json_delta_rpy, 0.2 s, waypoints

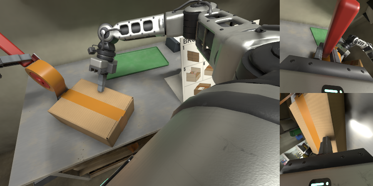R 440 -154 939, -22 53 -82, 31 -76 -58, 0. L 619 -4 1065, 11 -93 -34, -74 -31 60, 22. Base. Head -43 53. Camera 94 -50 1339, 44 -41 -80, -68 -73 0

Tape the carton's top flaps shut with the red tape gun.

{"right": {"position": {"x": 0.0, "y": 0.1, "z": -4.2}, "rotation": {"roll": -0.3, "pitch": -0.1, "yaw": -0.1}}, "left": {"position": {"x": 0.3, "y": -2.8, "z": -4.1}, "rotation": {"roll": -0.6, "pitch": 2.4, "yaw": -0.2}, "grip": 0.00}, "base": {"forward": 0.0, "left": 0.1, "turn_left": 0.0}, "head": {"pan": 0.1, "tilt": 0.0}}
